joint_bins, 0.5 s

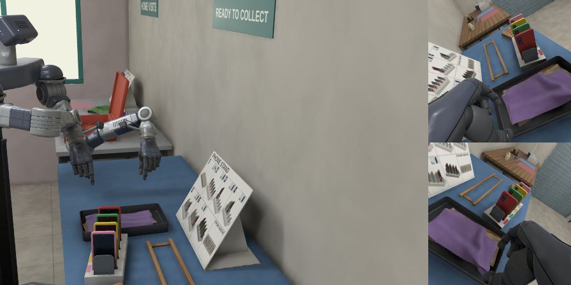R joints 16 92 -103 116 63 -108 158, 400 -92 174, 15 10 -98, 57 -82 0, 29, tips 15 17 125, 15 77 126, 7 44 74, -10 40 66, -22 39 60. L joints -32 57 44 70 0 -102 -53, 567 16 173, -14 -10 -99, -56 83 0, 29, tips 15 -17 125, 15 -77 126, 7 -44 74, -10 -40 66, -22 -39 60. Torso joints 604. Base. Camera 1176 -1644 820, -19 94 -28, 98 21 4

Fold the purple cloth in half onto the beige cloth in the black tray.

107 164 128 135 157 147 126 114 128 120 128 128 136 128 128 128 128 128 128 128 128 128 128 133 119 135 181 123 95 137 115 128 136 128 128 120 128 128 128 128 128 128 128 128 128 128 128 128 128 128
